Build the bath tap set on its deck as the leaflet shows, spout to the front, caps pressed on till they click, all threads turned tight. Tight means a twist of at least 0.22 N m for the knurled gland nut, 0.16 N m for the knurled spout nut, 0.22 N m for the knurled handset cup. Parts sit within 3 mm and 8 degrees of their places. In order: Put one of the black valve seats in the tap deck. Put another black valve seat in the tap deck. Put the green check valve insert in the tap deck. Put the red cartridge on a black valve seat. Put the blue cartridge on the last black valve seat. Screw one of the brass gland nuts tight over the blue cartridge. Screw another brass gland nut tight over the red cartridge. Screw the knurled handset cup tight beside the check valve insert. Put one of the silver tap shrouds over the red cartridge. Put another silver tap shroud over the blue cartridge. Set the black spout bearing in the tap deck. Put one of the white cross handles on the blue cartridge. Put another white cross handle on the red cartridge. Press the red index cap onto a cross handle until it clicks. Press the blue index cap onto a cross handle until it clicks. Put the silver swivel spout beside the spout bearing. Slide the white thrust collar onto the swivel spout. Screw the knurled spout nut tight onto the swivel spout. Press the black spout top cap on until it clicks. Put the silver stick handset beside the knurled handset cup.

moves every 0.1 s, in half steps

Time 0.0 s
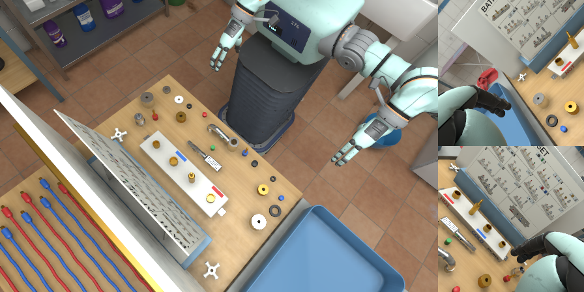C567 R518652383500600500432500427081t513490603i518589604m503590605e476602446 L595647311500600500568500573081t513510603i518411604m503410605e674639342

R500498503 L500496503
R501492504 L501490504
R502476506498500501500e510470510 L502476506498500501500e505476506
R502460506e519446519 L503460508e508452511
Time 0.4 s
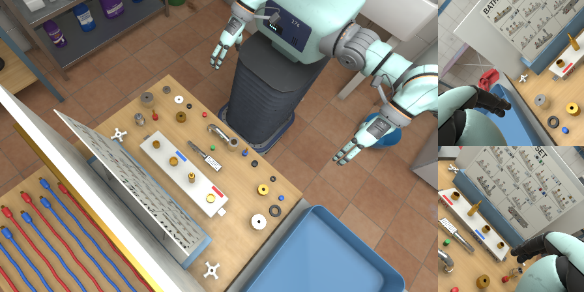C567 R518649383499600500432499427081t513490603i518589604m503590605e477599448 L595643311499600500568501573081t513510603i518411604m503410605e674638343

R505448506e520438520 L504448509e510436513
R502444506e519442519 L503444508e506432511
R500448503e515446517 L500448503e506434511
R497460500e514452512 L497458500e506440511
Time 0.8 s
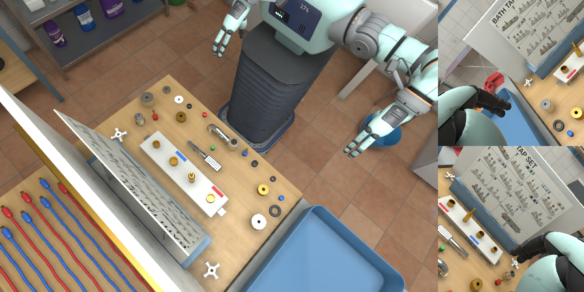C567 R519638384499600500432499427081t513490603i518589604m503590605e481585452 L596632312499600500568501573081t513510603i518411604m503410605e676623346

R497464500e512458509 L497462500e506446511
R498464501e509460508 L500464503e504450509
R500462503e509458508 L500462503e506448511
R501462504e510458507 L500462503e504444509
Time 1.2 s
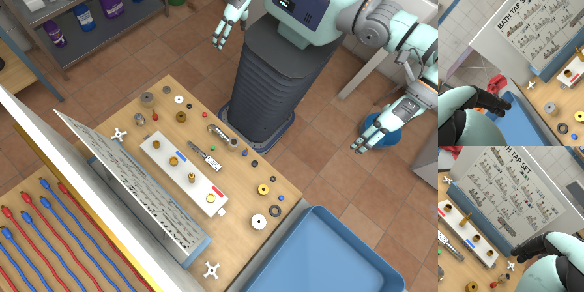C567 R519630383499600500432499427081t513490603i518589604m503590605e484575455 L596624312500600500568500573081t513510603i518411604m503410605e677611348

R498464504e510458507 L500462503e504444509
R497472502e508460504 L498470501e504448509
R497486500e506474501 L498484501500500500500e504464505
Re503492498 Le500486500
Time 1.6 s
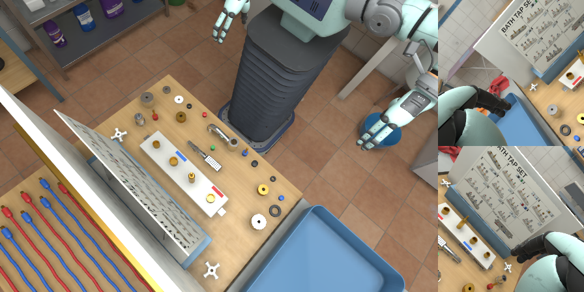C567 R519625383499600500432499427081t513490603i518589604m503590605e486567456 L596620312500600500568500573081t513510603i518411604m503410605e678600350

R498500501502500499500
L498496501500500500500
hold
hold
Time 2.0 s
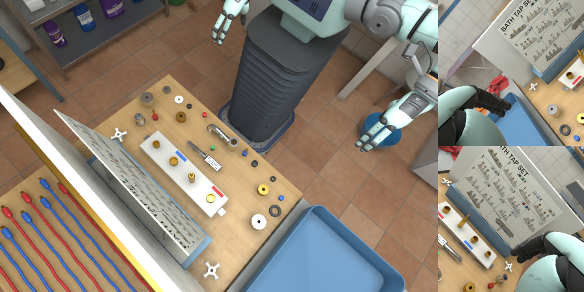C567 R518626383500600501432501427081t513490603i518589604m503590605e485567455 L595620311500600500568500573081t513510603i518411604m503410605e678601349

B504502500
B514506498
B526512496
B538517495
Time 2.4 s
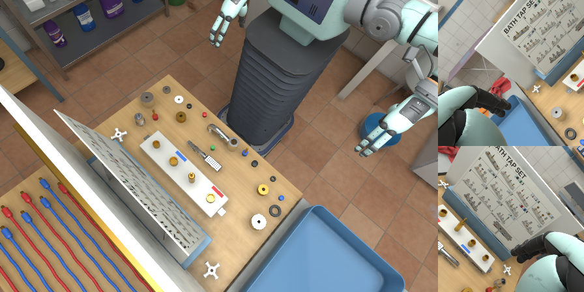C567 R516625378500600500431500427081t513490603i518589604m503590605e483567450 L592619305499600499569501573081t513510603i518411604m503410605e675600343

B547520494
B553523493
B554524493
B551522494
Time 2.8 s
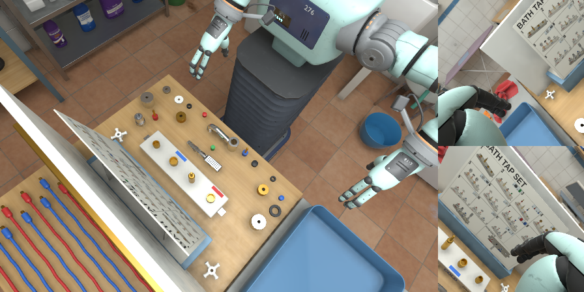C567 R504626352500600501430501429081t513490603i518589604m503590605e475567429 L579621278500600501570500571081t513510603i518411604m503410605e665601318

B545519494
B536516495
B525512497
B511506499
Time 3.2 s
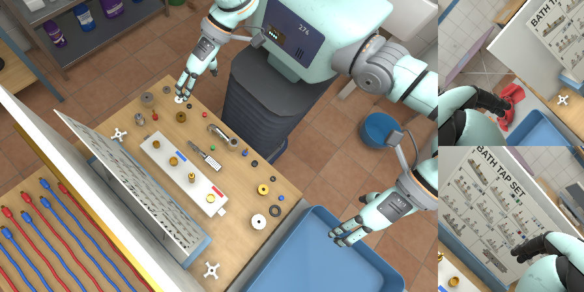C567 R499626339500600501429501430081t513490603i518589604m503590605e468567415 L573620264500600501571500570081t513510603i518411604m503410605e657600300

hold
hold
hold
hold
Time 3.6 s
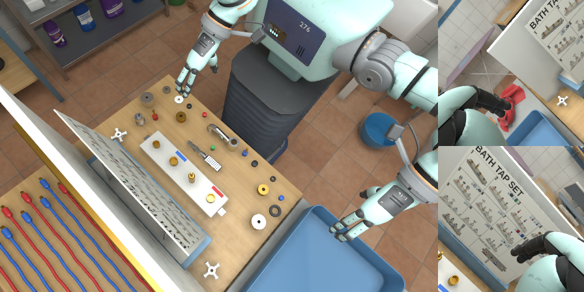C567 R499625341500600500429500430081t513490603i518589604m503590605e468568415 L573619266500600500571500570081t513510603i518411604m503410605e656599300

R498502494500500500500
hold
hold
hold
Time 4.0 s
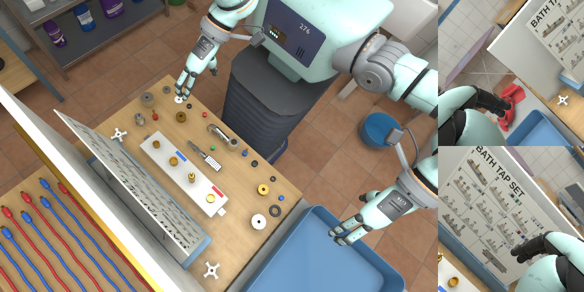C567 R499626340500600500429500430081t513490603i518589604m503590605e468568415 L573620265500600500571500570081t513510603i518411604m503410605e656599300

hold
hold
E493511
E482530
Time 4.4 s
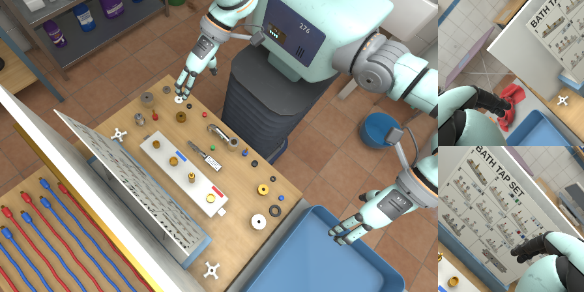C567 R499626340500600500429500430081t513490603i518589604m503590605e468568415 L573620265500600500571500570081t513510603i518411604m503410605e656599300

E473544
E475541
hold
hold
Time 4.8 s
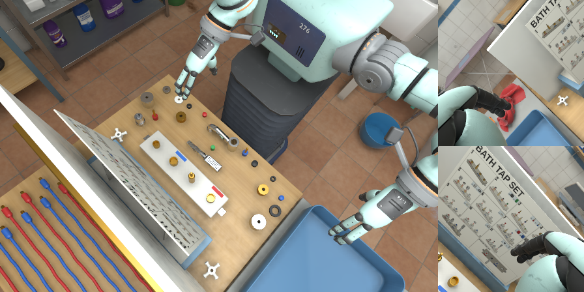C567 R499625340500600500429500430081t513490603i518589604m503590605e468568415 L573620265500600500571500570081t513510603i518411604m503410605e656599300

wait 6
Ri501500500
Rm501500500
Ri502500500m502500500
hold
hold
hold
hold
hold
R501500504
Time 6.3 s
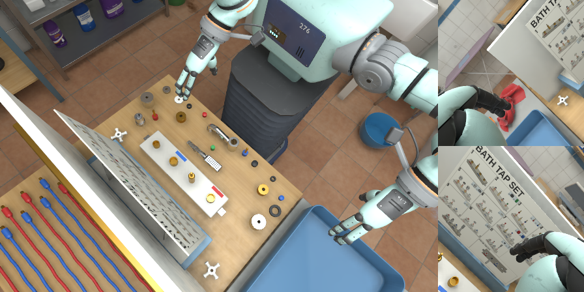C567 R499626340500600500429500430081t513490603i520589604m505590605e468568415 L573620265500600500571500570081t513510603i518411604m503410605e656599300

R504506504500502492500
R510514507500506480500e497508492
R518522510500512469500e496510493
R530530513503518455500e489518494
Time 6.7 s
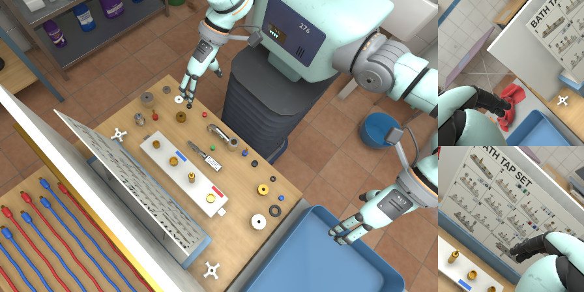C567 R503630341518598500426514435081t513490603i520589604m505590605e466570416 L573620265500600500571500570081t513510603i518411604m503410605e656599300

R541534515504526442500e482528496
R550532515505536429500e477534500
R554526514510546417500e476538504
R557514511514556407500e472546509
